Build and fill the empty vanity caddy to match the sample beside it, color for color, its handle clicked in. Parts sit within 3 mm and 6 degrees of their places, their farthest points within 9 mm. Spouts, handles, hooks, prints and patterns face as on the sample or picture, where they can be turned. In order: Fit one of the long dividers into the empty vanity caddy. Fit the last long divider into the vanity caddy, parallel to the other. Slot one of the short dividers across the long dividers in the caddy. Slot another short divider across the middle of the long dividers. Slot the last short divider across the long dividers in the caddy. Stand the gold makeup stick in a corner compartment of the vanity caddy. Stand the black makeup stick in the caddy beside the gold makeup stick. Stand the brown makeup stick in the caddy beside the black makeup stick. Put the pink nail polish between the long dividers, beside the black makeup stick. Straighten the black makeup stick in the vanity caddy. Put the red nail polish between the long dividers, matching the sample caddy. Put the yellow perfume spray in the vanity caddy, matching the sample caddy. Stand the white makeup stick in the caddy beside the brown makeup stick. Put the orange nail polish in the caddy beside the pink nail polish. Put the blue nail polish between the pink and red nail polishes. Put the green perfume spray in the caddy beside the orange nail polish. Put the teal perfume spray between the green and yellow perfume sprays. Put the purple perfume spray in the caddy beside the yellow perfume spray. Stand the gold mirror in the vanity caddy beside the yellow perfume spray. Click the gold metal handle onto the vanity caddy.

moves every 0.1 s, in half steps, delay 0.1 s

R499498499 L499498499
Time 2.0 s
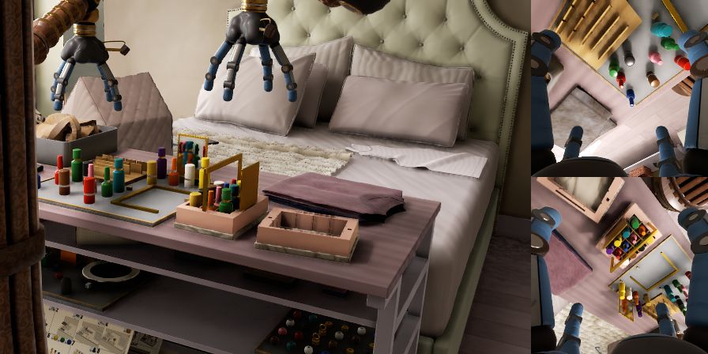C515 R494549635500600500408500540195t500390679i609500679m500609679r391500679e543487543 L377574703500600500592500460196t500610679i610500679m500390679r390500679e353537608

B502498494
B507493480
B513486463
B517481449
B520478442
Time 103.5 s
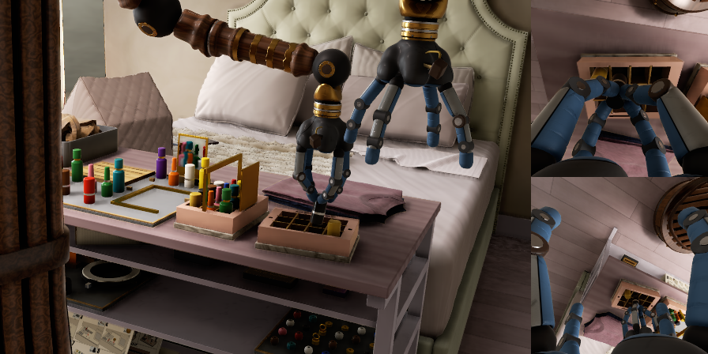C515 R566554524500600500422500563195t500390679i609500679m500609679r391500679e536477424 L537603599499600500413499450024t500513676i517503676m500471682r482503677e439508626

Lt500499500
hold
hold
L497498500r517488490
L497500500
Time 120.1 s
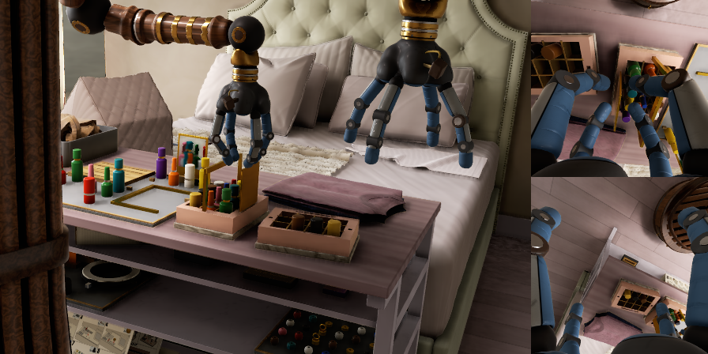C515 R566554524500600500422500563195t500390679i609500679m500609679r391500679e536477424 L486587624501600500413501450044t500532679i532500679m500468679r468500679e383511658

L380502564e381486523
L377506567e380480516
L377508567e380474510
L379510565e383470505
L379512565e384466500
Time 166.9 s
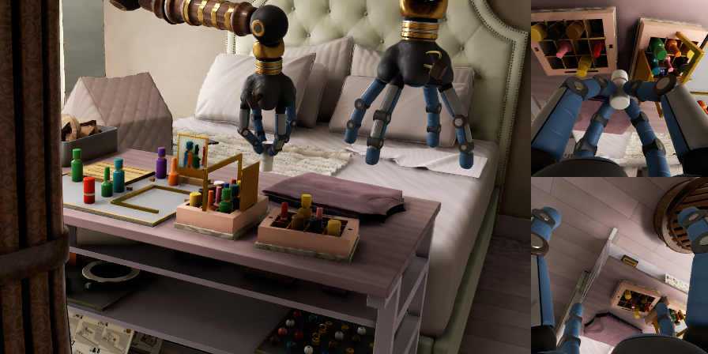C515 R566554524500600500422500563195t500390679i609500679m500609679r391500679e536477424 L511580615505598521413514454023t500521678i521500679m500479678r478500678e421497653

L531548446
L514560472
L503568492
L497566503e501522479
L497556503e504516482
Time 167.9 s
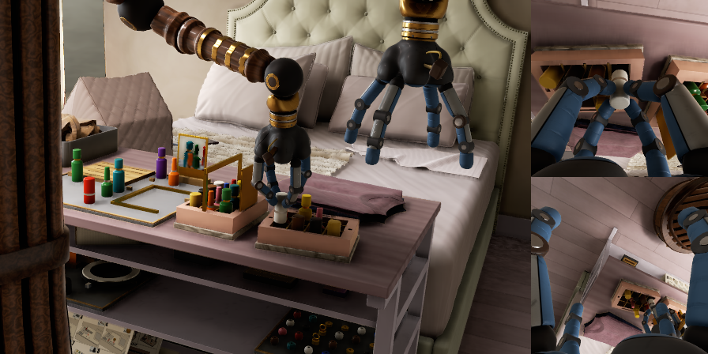C515 R566554524500600500422500563195t500390679i609500679m500609679r391500679e536477424 L517605605505598520413514453023t500521678i521500679m500479678r478501678e427506641

hold
hold
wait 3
L494508500
L494522500
L496532499
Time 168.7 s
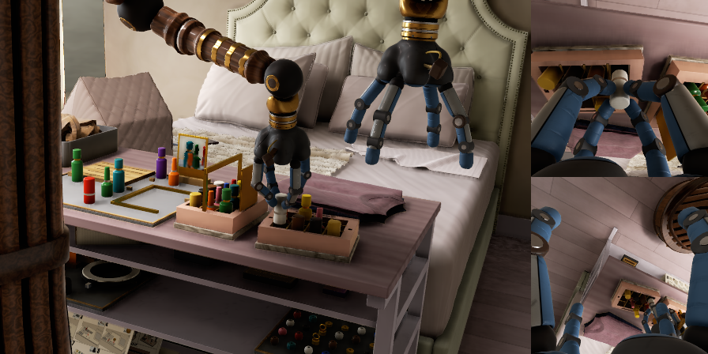C515 R566554524500600500422500563195t500390679i609500679m500609679r391500679e536477424 L517607605505598520413514453023t500521678i521500679m500479678r478500678e426507641

L496536499
L496532499
L497524500
L497516500e508502491
L497512500e508500494
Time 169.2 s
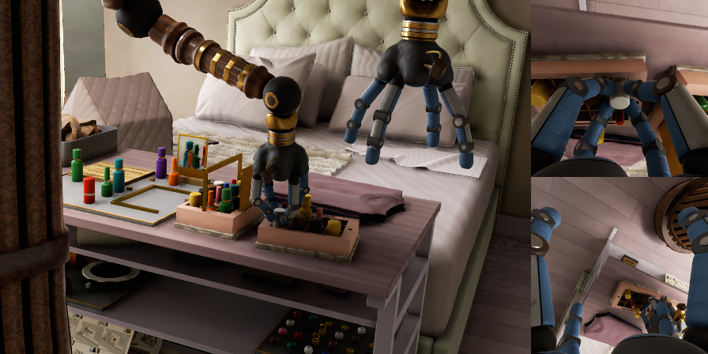C515 R566554524500600500422500563195t500390679i609500679m500609679r391500679e536477424 L516615604505598520413514453023t500521678i521500679m500479678r478501678e427510637

L497506500
L497502500
L497500500i478502487m500519489r519500489
hold
hold
Lt500489494i483501491m500514492r515500492
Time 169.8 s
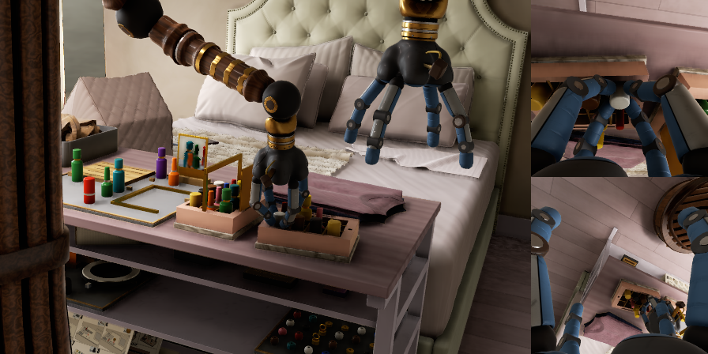C515 R566554524500600500422500563195t500390679i609500679m500609679r391500679e536477424 L517617604505598520413514453023t500521678i521500679m500479678r478501678e427510637

L497500500t500496498i494500497m500505498r505500498
Lt500501500i501500500m500499500r499500500
L497498500t500501500m500499500r499500500
L497498500t500502500i502500500m500498500r499500500
L497494500t500502500i502500500r498500500
L497484500t500506500i507500500m500495500r494500500
L497468500t500508500i509500500m500493500r492500500
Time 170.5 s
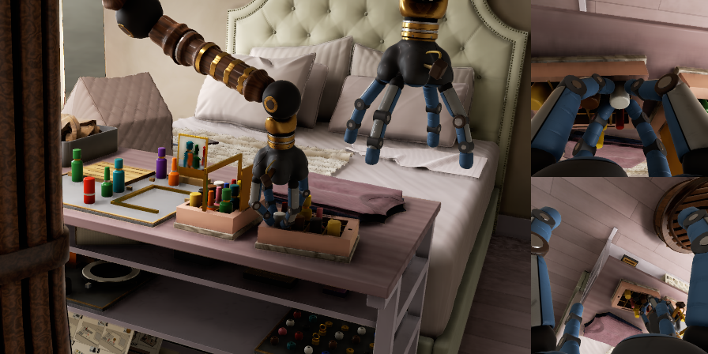C515 R566554524500600500422500563195t500390679i609500679m500609679r391500679e536477424 L516616605505598520413514453029t500524679i524500679m500476678r475501679e426510638

L497446500t500506500i507500500r494500500
L497428500e504474524
L494424506m500498500r499499500e503468528
L486430517e493472533
L466436543499502501500e469474548
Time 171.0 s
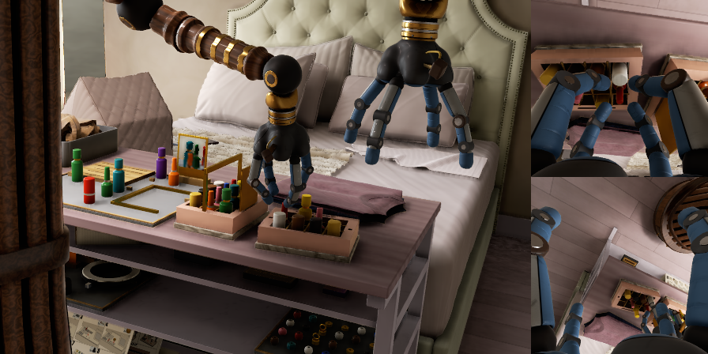C515 R566554524500600500422500563195t500390679i609500679m500609679r391500679e536477424 L516600605506598520413515453043t500531679i532500679m500469678r469500679e424504645

L448444569499506501500e444474562
L434452592499506501500e422474570
L424464602499506501500e411472570
L420472606499508501500e405470564
L418478608497508503500e404468557
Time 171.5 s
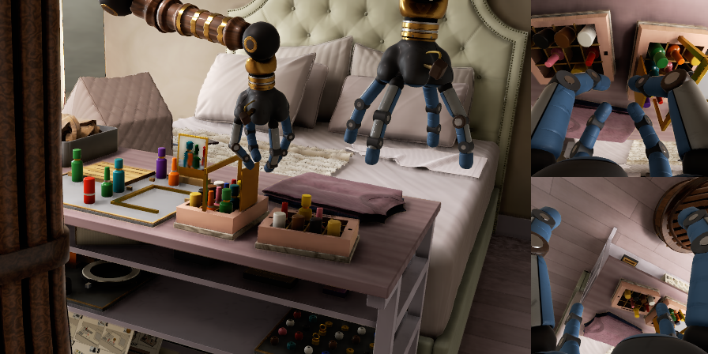C515 R566554524500600500422500563195t500390679i609500679m500609679r391500679e536477424 L500587627507598518411514458043t500531679i532500679m500469678r469500678e401496664

L420482609497506503500e404466548
L420486609499506501500e405466541
L418492608499508501500e407466534
L420494609499508501500e411466527
L420498609499506501500e415466520
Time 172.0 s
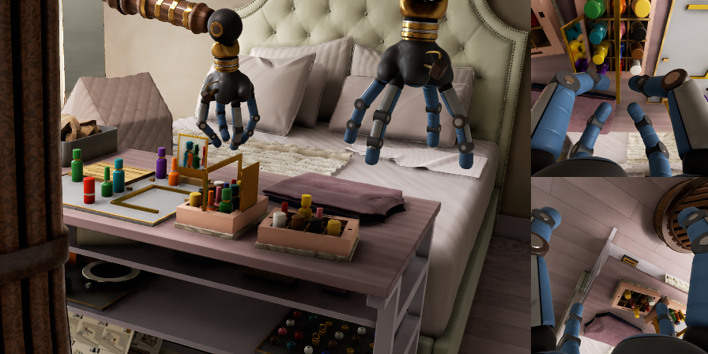C515 R566554524500600500422500563195t500390679i609500679m500609679r391500679e536477424 L479583657508598516407513464043t500531679i532500679m500469678r469500678e373487675

L420502609499506501500e419466516
L418506608499508501500
L421510608499508501500
L421514608499506501500e441476503
L421520605499506501500e451478502
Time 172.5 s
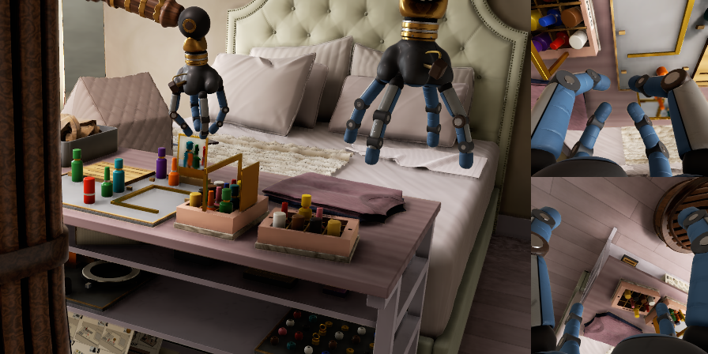C515 R566554524500600500422500563195t500390679i609500679m500609679r391500679e536477424 L457585687508599513405511471043t500531679i532500679m500469678r469500679e352479677

L427528596499506501500e459490496
L437538584500506500500e475502494
L452546565500504500500
L468552544500504500500
L483556520
